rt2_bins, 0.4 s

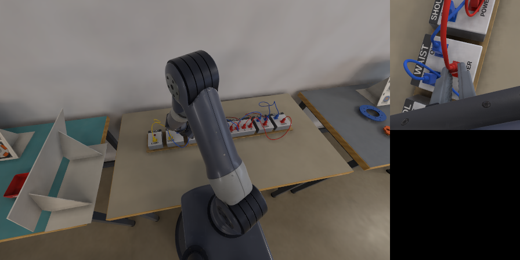R 484 59 90, 27 -46 -85, -86 -50 0, 12. Base. Head -10 54. Camera 13 141 770, 58 -10 -81, -18 -98 0

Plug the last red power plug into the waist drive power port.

0 128 128 122 128 128 128 255 128 128 128 128 128
